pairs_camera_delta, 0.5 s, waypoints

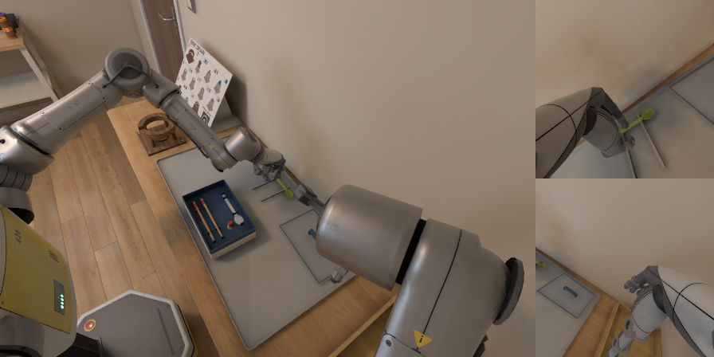R 160 130 446, -6 65 76, 84 -38 39, 104, tips 9 -10 133, 25 112 135, 7 113 135, -11 113 131. L 17 -2 939, -4 64 77, -84 39 -37, 7, tips 16 -34 134, 17 -67 135, 6 -47 81, -11 -44 71. Base. Camera 802, 6 -65 -76

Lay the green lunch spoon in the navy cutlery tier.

R: position x=+0 y=+0 z=+0 | L: position x=+43 y=+3 z=+49 rotation rx=+0.5 ry=+0.5 rz=-0.5 thumb thumb_x=+0 thumb_y=+0 thumb_z=+0 index index_x=+0 index_y=-1 index_z=+0 middle middle_x=+0 middle_y=+0 middle_z=-1 ring ring_x=+0 ring_y=+0 ring_z=+0 | base forward=+0 left=+0 turn_left=+0.0
